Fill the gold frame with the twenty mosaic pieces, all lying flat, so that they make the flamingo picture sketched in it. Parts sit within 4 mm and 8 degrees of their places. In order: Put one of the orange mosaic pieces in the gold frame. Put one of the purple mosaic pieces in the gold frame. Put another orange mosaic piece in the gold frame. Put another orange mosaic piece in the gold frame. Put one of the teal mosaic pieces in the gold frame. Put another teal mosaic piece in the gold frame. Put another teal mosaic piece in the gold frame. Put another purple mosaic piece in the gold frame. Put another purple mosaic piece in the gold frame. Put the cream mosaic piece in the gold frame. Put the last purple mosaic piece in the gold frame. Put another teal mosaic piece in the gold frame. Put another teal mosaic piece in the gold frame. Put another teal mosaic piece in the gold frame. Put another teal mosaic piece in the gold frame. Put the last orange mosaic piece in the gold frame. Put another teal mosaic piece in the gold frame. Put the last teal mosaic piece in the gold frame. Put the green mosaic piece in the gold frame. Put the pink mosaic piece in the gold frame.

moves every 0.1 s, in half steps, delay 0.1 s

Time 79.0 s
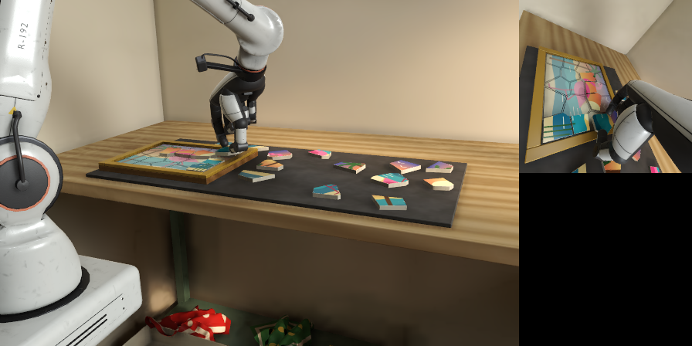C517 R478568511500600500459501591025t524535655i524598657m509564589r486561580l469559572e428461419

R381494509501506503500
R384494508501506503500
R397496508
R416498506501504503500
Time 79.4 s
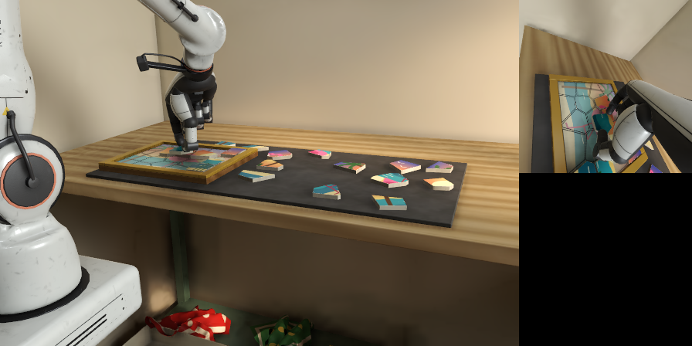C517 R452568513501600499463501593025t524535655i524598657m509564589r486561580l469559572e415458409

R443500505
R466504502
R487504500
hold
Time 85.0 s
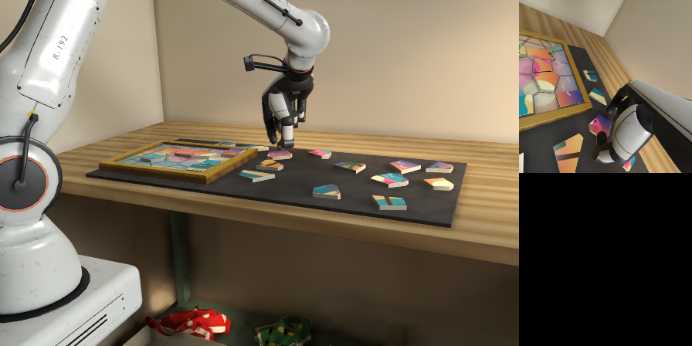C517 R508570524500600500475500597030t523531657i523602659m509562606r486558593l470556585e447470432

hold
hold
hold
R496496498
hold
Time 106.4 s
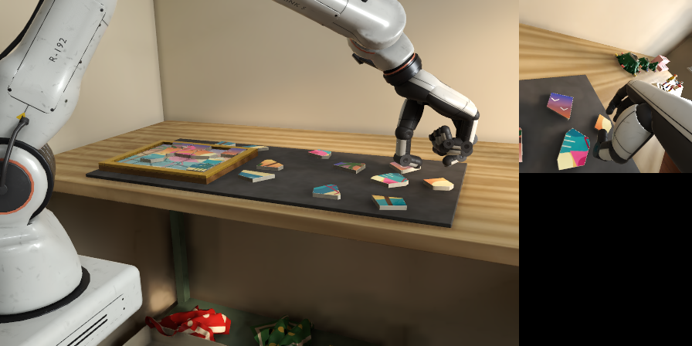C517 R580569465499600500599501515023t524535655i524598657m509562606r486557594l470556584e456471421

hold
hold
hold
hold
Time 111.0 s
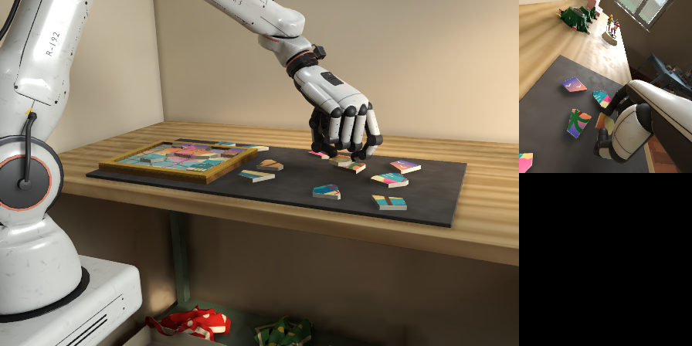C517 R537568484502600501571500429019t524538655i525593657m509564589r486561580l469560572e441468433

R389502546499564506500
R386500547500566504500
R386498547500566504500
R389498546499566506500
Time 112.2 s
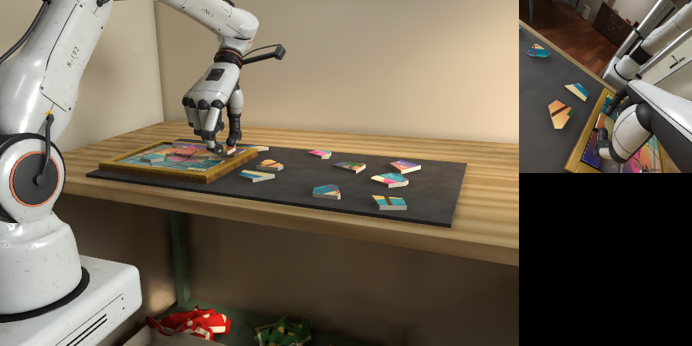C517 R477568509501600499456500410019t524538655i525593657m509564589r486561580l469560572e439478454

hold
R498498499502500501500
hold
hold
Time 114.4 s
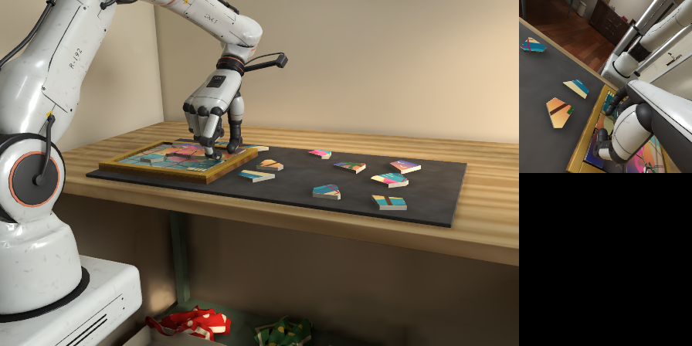C517 R477572509499600499454499411022t524537655i525595657m509564589r486561580l469560572e440479455

Rt500501500m500497511r500497509l501497508
Rm500499510r500499505l500500505
Rm500500506r500500504l500499504
Ri499500500m500501504r500500503l500500502
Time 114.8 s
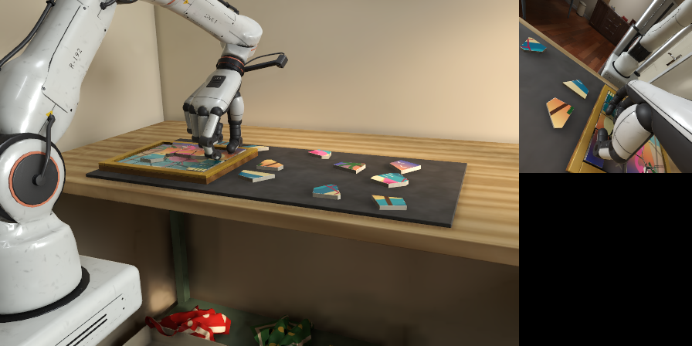C517 R477572509499600499454499411020t524537655i525596657m509561602r486558588l469557580e440479455

Rm500500502l500500502
Rr500500503l501500502
R499496497m500500501r500500503l501500502
R499490497r500500503l501500502
R501484498l500500502
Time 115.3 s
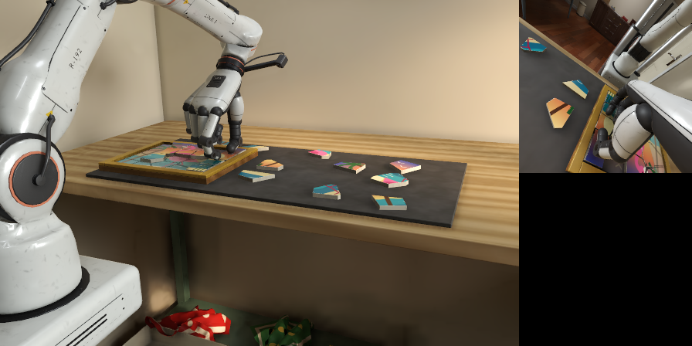C517 R477572509499600499454499411020t524537655i524596657m509562605r486557592l470556582e440479455

R512482497502496501500l500499502
R529486494500492500500t499497500i500502500
R552492491500484500500t498493503i499507503
R580496488501474498500t498493503
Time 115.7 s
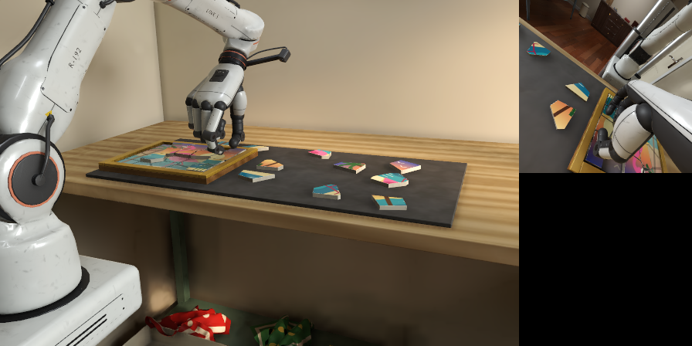C517 R480568508499600500456499410021t524537655i524597657m509562605r486557594l469555585e441479454

R604498484501466498500
R624498480501460498500
R631500479501458498500
R630498480499458497500
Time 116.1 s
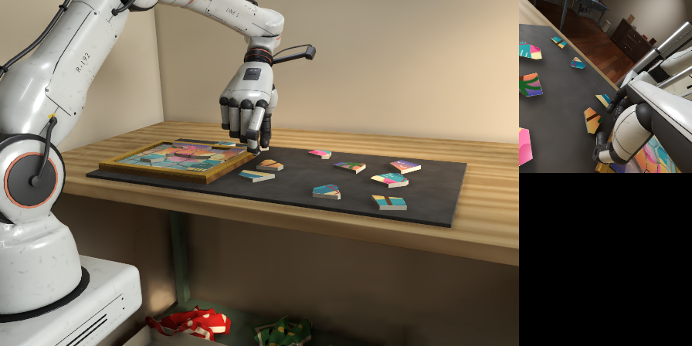C517 R501568505499600500479500402031t522530658i523603660m509562605r486557594l469555585e447483455

R629496482500458496500
R632496481500458496500
R633498479502456496500
R630498480502456496500
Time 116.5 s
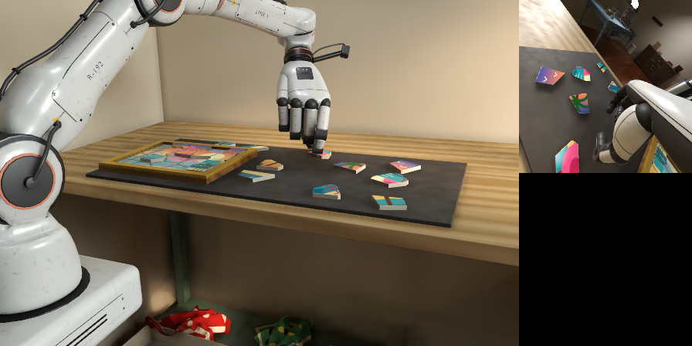C517 R530568501498600499511499401031t522530658i523603660m509562605r486557594l469555585e456489456

R632498481502458495500
R629498482502458495500
R613498484502462495500
R594498488502470495500
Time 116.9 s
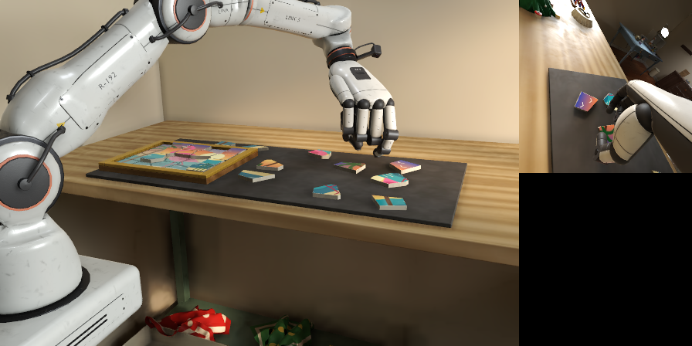C517 R558568497498600499541500409031t522530658i523603660m509562605r486557594l469555585e466496455

R563504492502480495500
R539508496502486495500
R518504499
hold
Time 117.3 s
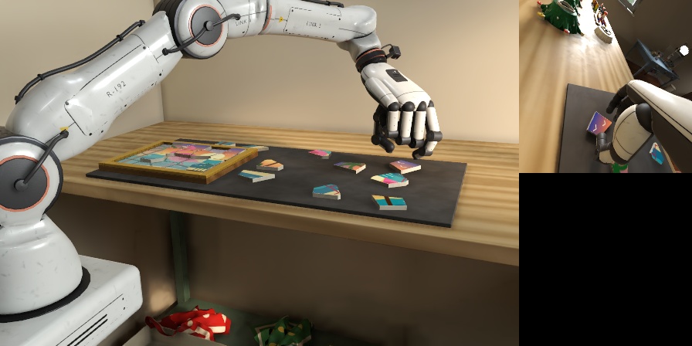C517 R573570494498600499556500417031t522530658i523603660m509562605r486557594l469555585e471501453

hold
hold
hold
hold
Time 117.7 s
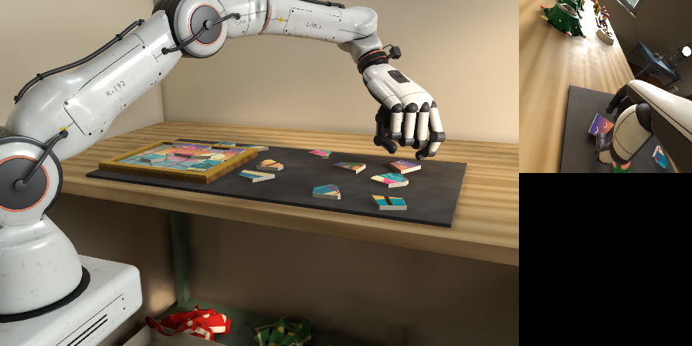C517 R574570494500600500557500418031t522530658i523603660m509562605r486557594l469555585e471500453

R497496501
hold
hold
hold
R496506498
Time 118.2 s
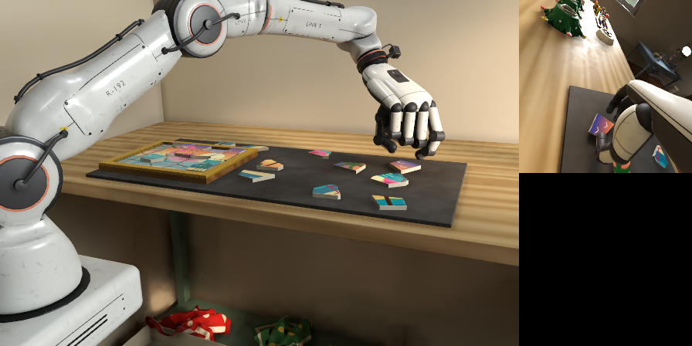C517 R574570495500600500557500418031t522530658i523603660m509562605r486557594l469555585e471500453

R496514498
R498520499
R498520499
R498518499
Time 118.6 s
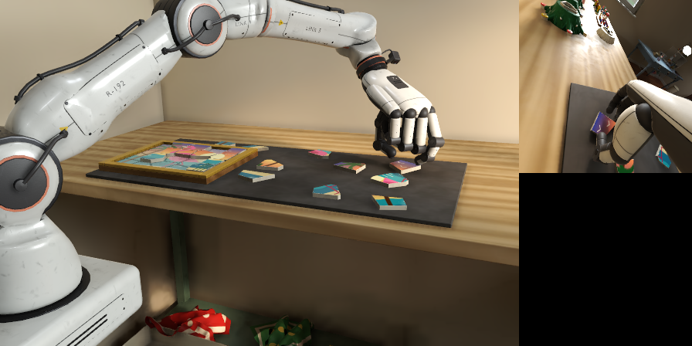C517 R574573495500600500557500418031t522530658i523603660m509562605r486557594l469555585e471501453

R496510498
R498504499500498500500
R498498499
hold
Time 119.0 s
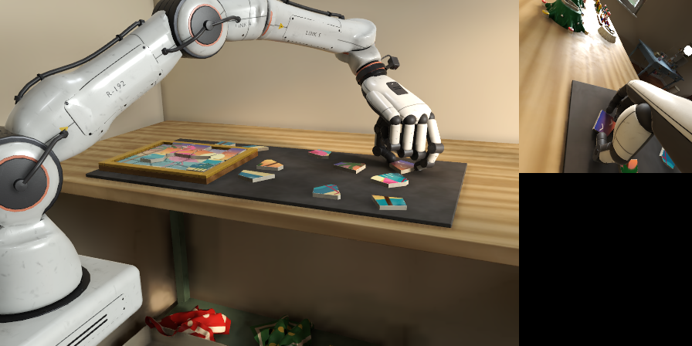C517 R574576495500600500558500418031t522530658i523603660m509562605r486557594l469555585e471501453

Rt501504497i500497497
Rt502506497i501495497
Rt501505497
Rt500498501i500501500
Rt499500501i500499500m500500499r500500499l501500499
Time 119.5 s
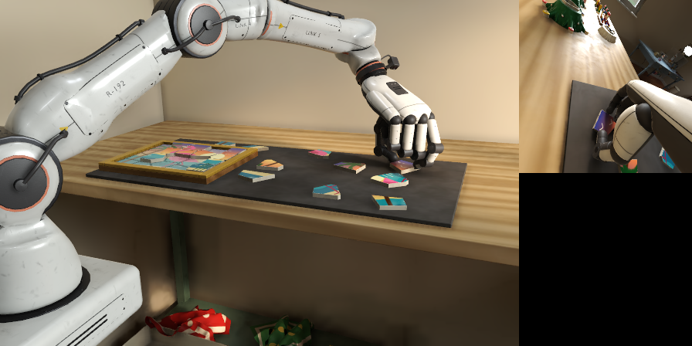C517 R574576495500600500558500418026t524533656i523600657m509562605r486557594l469555585e471501453

Rt500503500i501496499m500500495r500500496l501501496
Ri500497498
Rt501504497i501496498m500500495r500500496l501500496
Rt501505497m500500496r500501496l500501497
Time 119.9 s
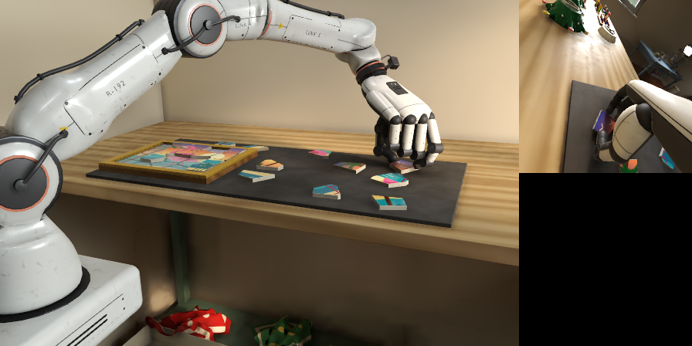C517 R574576495500600500558500418027t523533656i524600657m509562601r486557590l470556582e471501453

Ri501495498m500500496l500501497
Rt501507498i501493498m500500496r499501496l500501497
Rt500508498i501492498m500500496r499501497l500501497
hold
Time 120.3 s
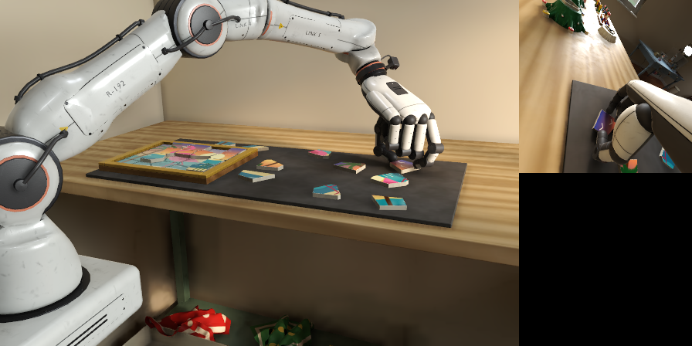C517 R574576495500600500558500418027t524533655i524600656m509562596r486558586l470557578e471501453

Rt500509497i501491497m500501497r500501497l500501497
hold
R498496499t500510497m500501497r500501497l500501497
R498494499
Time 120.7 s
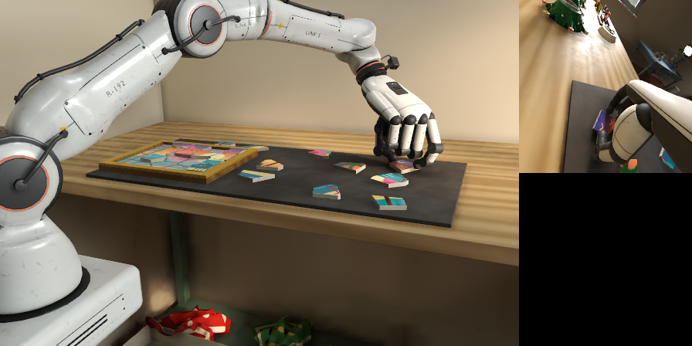C517 R574576495500600500558500418027t523533655i524600657m509563593r486559583l469558575e471501453

R498490499t501510497m500501497r500502498
R498482499
R496472498
R486466502
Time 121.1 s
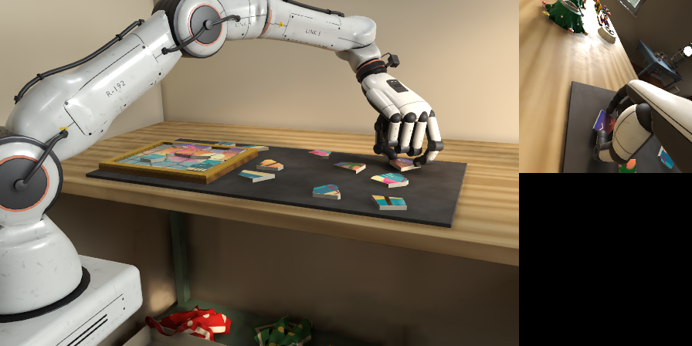C517 R574574495500600500558500418028t523533655i523600657m509564589r486560580l469559573e471500453

R473468507500496500500
R449480516500492500500
R424490522500488500500
R399496529498486499500
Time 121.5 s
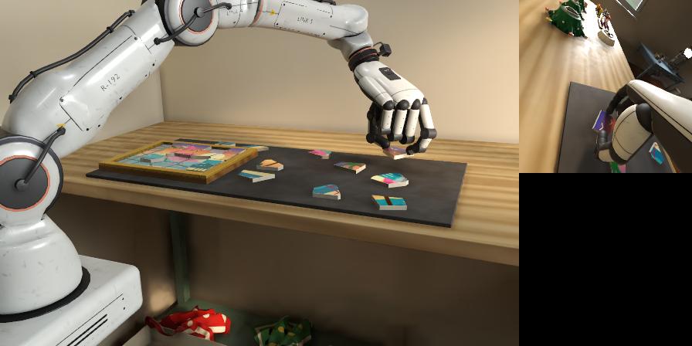C517 R568568496500600500560500420028t524533655i523600657m509564589r486561580l469559573e466494452

R386496533498484499500
R380498537500482500500
R377498538501482503500
R379498535499482502500
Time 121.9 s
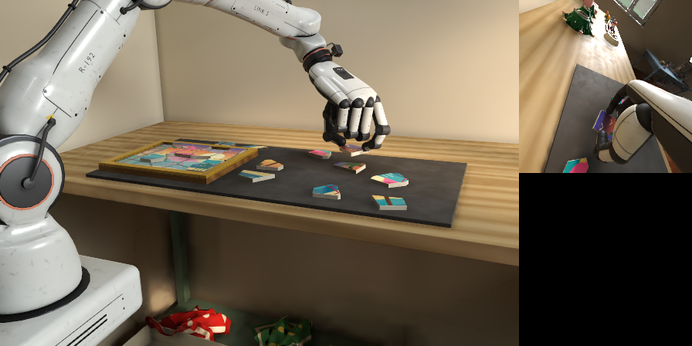C517 R545568504501600500569499428028t524533655i523600657m509564589r486561580l469559573e451480449

R380498535499482502500
R380498537501482503500
R380496535501482503500
R382496536498482504500
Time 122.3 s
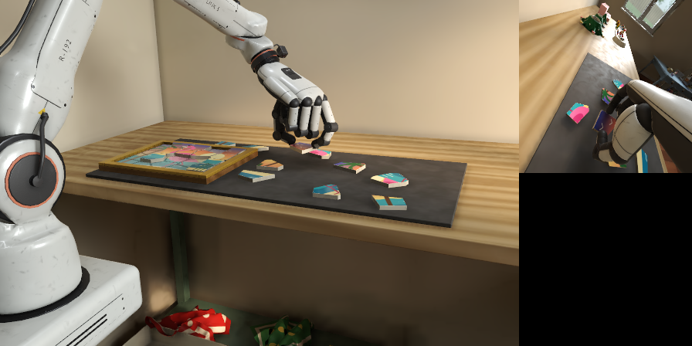C517 R519568512501600500579499438028t524533655i523600657m509564589r486561580l469559573e437472445

R380494537498480504500
R382496536501482503500
R383494534501482503500
R397496532500484504500
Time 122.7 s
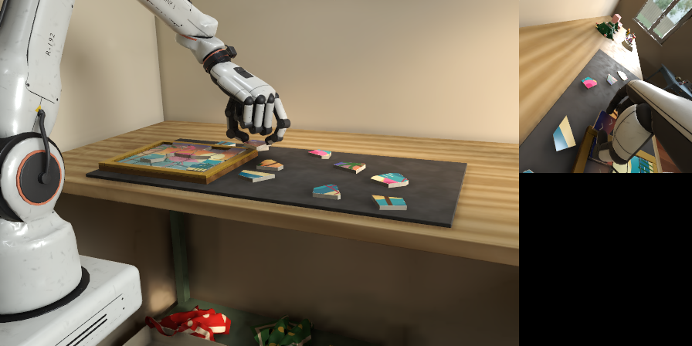C517 R493567521501600500587499450028t524533655i523600657m509564589r486561580l469559573e426468442

R415498527500488504500t500510497i502490496r499501499l501500499
R443504518501492503500
R466506511501494503500
R485502504
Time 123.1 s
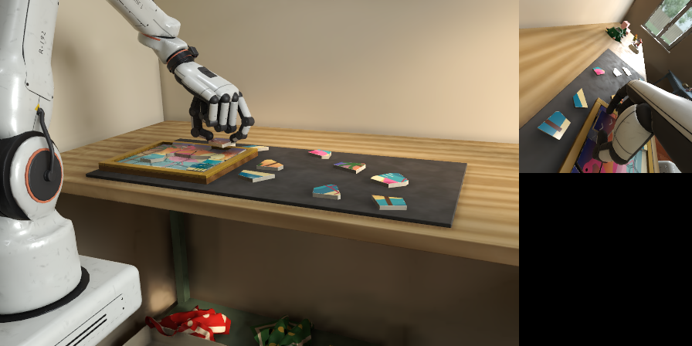C517 R474568527501600500591499459028t523533655i524600657m509564589r486561580l469559572e420466441

hold
hold
R503498499
hold
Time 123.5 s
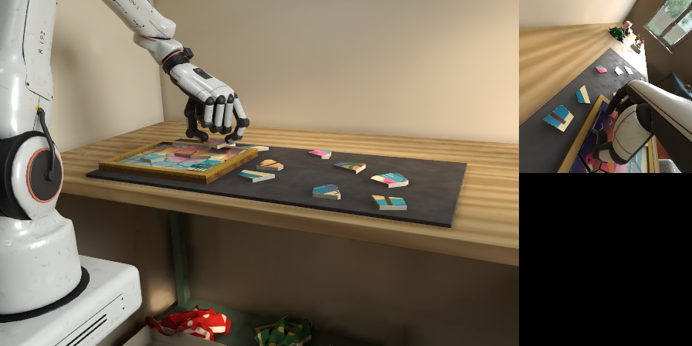C517 R472568527500600500592500460028t523533655i524600657m509564589r485561580l469559572e420466441

hold
hold
R502500496
hold
hold
